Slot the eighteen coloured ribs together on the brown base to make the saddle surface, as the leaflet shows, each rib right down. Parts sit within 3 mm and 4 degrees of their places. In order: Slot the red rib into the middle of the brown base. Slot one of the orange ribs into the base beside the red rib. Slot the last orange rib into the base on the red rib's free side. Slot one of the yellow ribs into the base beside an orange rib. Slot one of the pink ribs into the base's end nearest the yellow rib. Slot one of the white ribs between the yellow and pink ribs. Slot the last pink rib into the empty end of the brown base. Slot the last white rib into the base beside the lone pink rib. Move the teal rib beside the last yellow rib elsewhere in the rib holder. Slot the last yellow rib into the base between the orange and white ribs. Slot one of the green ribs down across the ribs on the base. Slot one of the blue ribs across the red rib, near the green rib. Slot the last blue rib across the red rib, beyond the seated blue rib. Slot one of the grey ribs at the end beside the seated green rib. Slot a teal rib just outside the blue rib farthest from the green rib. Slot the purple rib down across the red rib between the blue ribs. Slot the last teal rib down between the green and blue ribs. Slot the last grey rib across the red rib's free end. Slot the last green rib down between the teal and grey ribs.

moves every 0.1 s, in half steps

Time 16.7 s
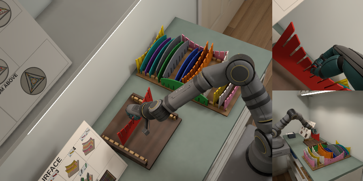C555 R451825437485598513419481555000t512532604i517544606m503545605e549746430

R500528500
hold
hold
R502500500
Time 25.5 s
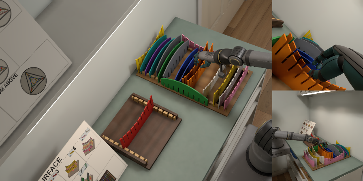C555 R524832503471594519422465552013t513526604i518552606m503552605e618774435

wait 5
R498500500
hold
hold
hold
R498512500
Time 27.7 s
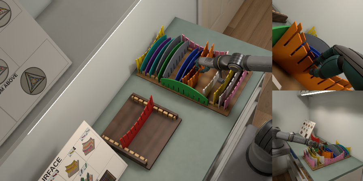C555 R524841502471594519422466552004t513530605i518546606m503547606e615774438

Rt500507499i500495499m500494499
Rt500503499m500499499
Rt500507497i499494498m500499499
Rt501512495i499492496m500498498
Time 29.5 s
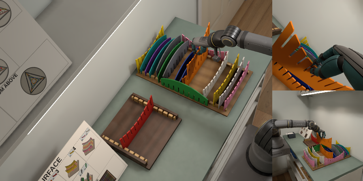C555 R520804498488598513417483554000t513532604i519543605m504545605e611758433

R416482418498502498500e454440486
R409498410e446438484
R406502405
R404504405
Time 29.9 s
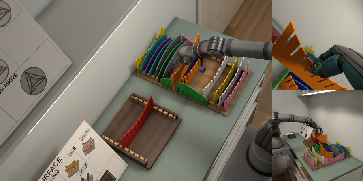C555 R505802483489599513418484554000t513532605i518544606m504545605e602746430

R405504403
R405504403e416448471
R403502403
R405502403
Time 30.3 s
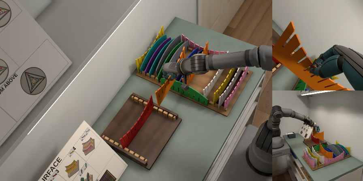C555 R488803466489599513418484554000t513532605i518544606m504545605e587736424

R405502403
R405502403500502500500e413482477
R406502405e418494490
R414502415
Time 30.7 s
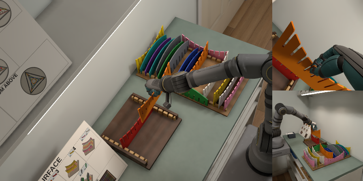C555 R471803448490599513418484555000t513532605i518544606m504545605e572732420

R426502426
R440504440
R450508450
R463518463
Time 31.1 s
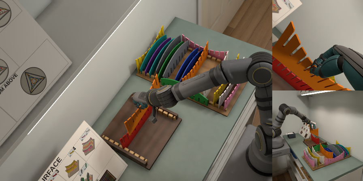C555 R460804436490599513418484555000t513532605i518544606m504545605e561734420

R475524476
R487518487
hold
hold
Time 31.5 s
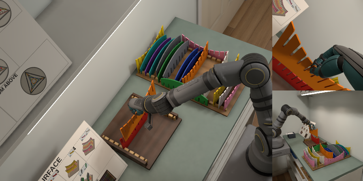C555 R456807433490599513418484555000t513532605i518544606m504545605e557735421

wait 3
R502500502
hold
hold
R500514502498502500500
R498530500498504500500
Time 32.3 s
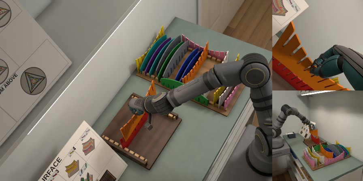C555 R456808433489599513418484555000t513532605i518544606m504545605e557736421

R498552500e480520518
R498566500
R500576502500502500500t502513495i499491496m500497499
R500578502
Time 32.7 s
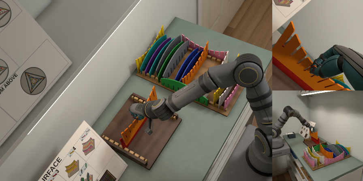C555 R456819433490599512419485557000t513532605i518543606m504545605e552739424

R500570500
R502556500
R502532500
hold
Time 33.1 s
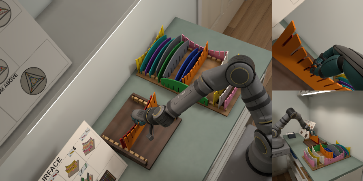C555 R456829433490599512419485557000t513532605i519543605m504545605e548744427

R500502500
hold
hold
R500500500502504498500
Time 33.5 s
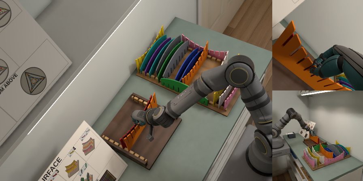C555 R456830433490599512420485557000t513532605i519543605m504545605e548744427

R500500500507508497500
hold
R500498500
hold
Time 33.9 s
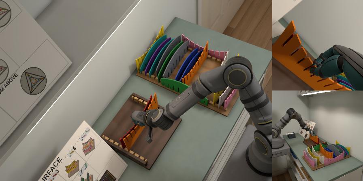C555 R456830433492598516421484560000t513532605i519543605m504545605e546744426

hold
R500500500
R500504502
R502508502
R502510502
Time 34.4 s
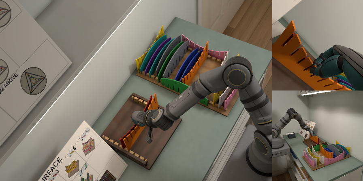C555 R456831433492598516421484560000t513532605i519543605m504545605e546744426

R502510500
R500510500500500498500
R498508498
R497504497
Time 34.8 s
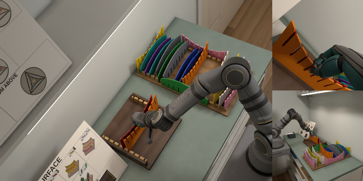C555 R456832433492598516421484560000t513532605i519543605m504545605e545745427

R498502498
R500504500497500503500
R502506502
R501506504495500505500
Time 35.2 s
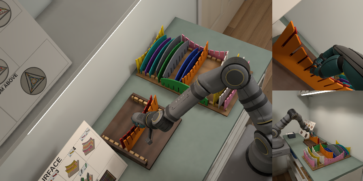C555 R456833433491599515421484560000t513532605i519543605m504545605e545746427

R501504504
R503502503
R504502501
R502502500
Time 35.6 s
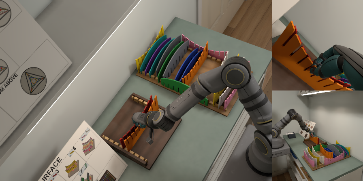C555 R456834433490599513422484560000t513532605i519543605m504545605e545746428

R500502502
hold
hold
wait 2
R502502502
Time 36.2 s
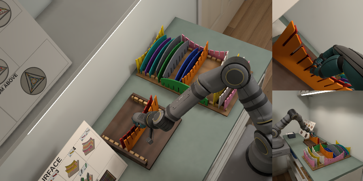C555 R456834433490599513422484560000t513532605i519543605m504545605e545746428

R502506500
R502510500
R500512500
R500512502
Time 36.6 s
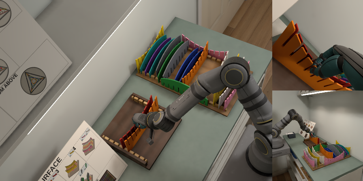C555 R456836433490599513422484560000t513532605i519543605m504545605e545747428

R500510502
R502510500503500505500t503514495i498492497m500496498
R502508500506502510500
R502508498508502512500
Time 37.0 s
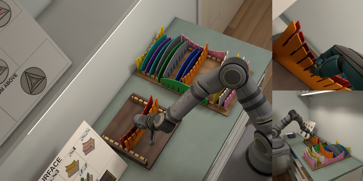C555 R456838433488598515422481560000t513532605i518544606m503545605e544748429

R502508498508500512500t502510497i500494498m500497499
R503506497t501503499i500498499m500499499
R505502497503500505500t500499500i500501500m500501500
Rt500499500i500501500m500501500
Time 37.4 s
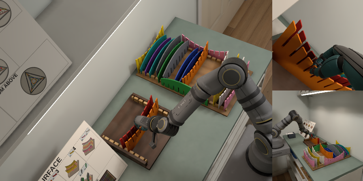C555 R457839433483597518423475559002t513531605i518545606m503546606e543749430

Rt500498500i500502500m500502500
Rt500498500i500502500m500502500
Rt500495500i500507500m500505500
Rt500497500
